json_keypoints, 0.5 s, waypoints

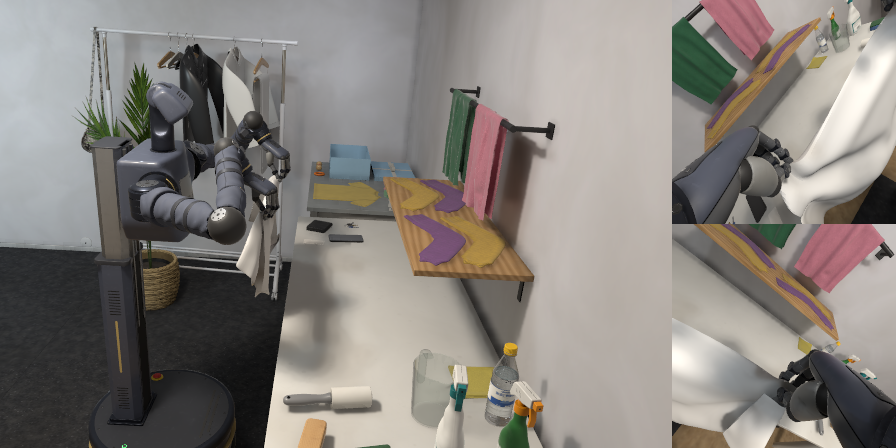R 388 -168 462, 4 0 -100, 100 -4 4, 0, tips 17 51 119, 23 63 127, 2 54 124, -13 51 122, -28 53 109. L 386 235 461, 3 -1 -100, -93 37 -3, 0, tips 16 -51 120, 23 -61 127, 2 -53 124, -12 -49 121, -28 -51 109. Base. Camera 565 -1775 1042, 2 94 -35, 100 0 6
{"right": {"points": [383.2, -167.9, 581.5, 377.6, -167.8, 461.2, 397.5, -168.7, 461.9], "thumb": [16.6, 50.7, 119.4], "index": [22.7, 62.8, 126.6], "middle": [2.1, 53.8, 123.7], "ring": [-12.7, 51.2, 121.9], "little": [-27.7, 53.2, 108.9]}, "left": {"points": [381.8, 235.6, 581.3, 376.6, 238.6, 461.1, 395.2, 231.1, 461.8], "thumb": [16.4, -50.9, 119.7], "index": [22.5, -61.3, 126.9], "middle": [2.2, -53.1, 124.1], "ring": [-12.0, -49.5, 121.1], "little": [-27.6, -51.2, 109.4]}, "base": [0.0, 0.0, 0.000]}

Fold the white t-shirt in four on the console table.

{"right": {"points": [397.6, -168.0, 521.1, 377.0, -167.6, 402.5, 396.9, -168.4, 400.7], "thumb": [21.2, 79.7, 99.4], "index": [19.5, 32.1, 112.5], "middle": [4.4, 43.5, 118.8], "ring": [-12.7, 51.7, 121.9]}, "left": {"points": [394.5, 230.2, 520.2, 374.5, 238.2, 401.8, 393.2, 231.3, 399.8], "thumb": [21.0, -79.7, 99.5], "index": [18.9, -31.1, 112.4], "middle": [4.4, -43.2, 118.3], "ring": [-12.0, -49.4, 121.1]}, "base": [0.1, 0.0, 0.000]}
